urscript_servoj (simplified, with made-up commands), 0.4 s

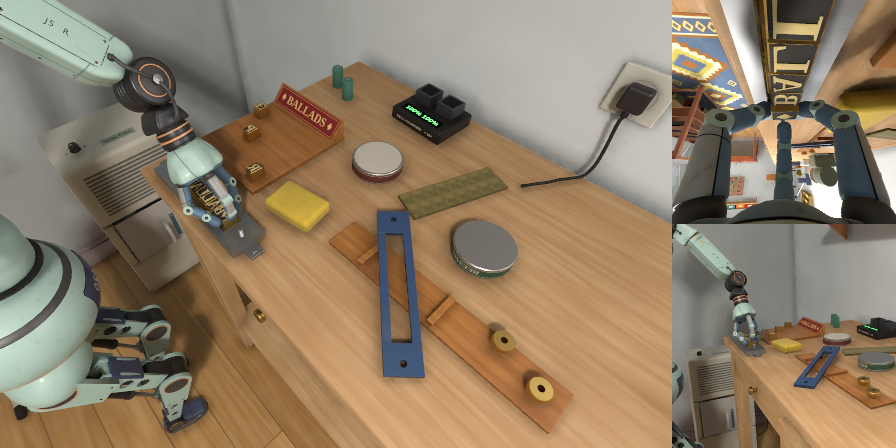R joints 13 4 127 -46 36 43, 366 -199 1032, 13 -49 -86, 93 -25 28, 23, tips 0 -23 146, 20 13 147, -10 6 142. Torso joints 277. Base. Camera 270 -696 1577, 36 52 -78, 82 -57 0
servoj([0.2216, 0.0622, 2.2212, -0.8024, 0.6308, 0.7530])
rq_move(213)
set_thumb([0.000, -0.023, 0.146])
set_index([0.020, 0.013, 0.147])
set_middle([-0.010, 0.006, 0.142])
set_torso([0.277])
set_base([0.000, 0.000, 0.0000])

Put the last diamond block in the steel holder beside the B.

servoj([0.2193, 0.0732, 2.2246, -0.8153, 0.6215, 0.7704])
rq_move(240)
set_thumb([0.000, -0.015, 0.143])
set_index([0.010, -0.001, 0.140])
set_middle([-0.010, 0.006, 0.141])
